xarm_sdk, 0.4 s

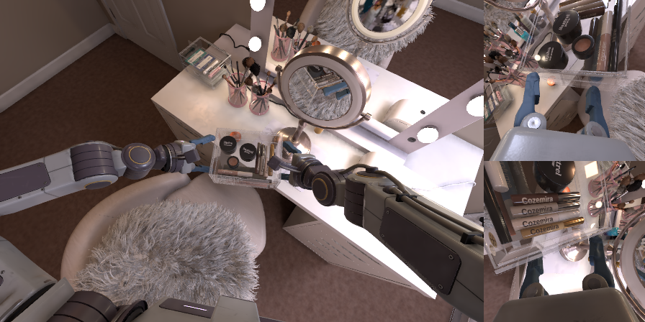R 418 -70 933, 52 40 -76, 81 5 59, 72. L 403 132 933, 47 -66 -59, -81 -5 -58, 72. Base. Camera 215 10 1412, 36 6 -93, 17 -98 0
right.set_servo_cartesian([418.3, -69.9, 932.8, 142.3, -17.0, 106.6])
right.set_gripper_position(850)
left.set_servo_cartesian([402.7, 132.0, 933.4, -135.3, -33.9, -115.2])
left.set_gripper_position(850)
base.move(0.0, 0.0, 0.0)

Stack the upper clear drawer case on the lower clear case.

right.set_servo_cartesian([417.4, -63.6, 934.4, 141.9, -17.5, 107.6])
left.set_servo_cartesian([402.8, 125.9, 935.2, -135.0, -34.2, -115.8])
base.move(1.5, 2.3, -0.1)
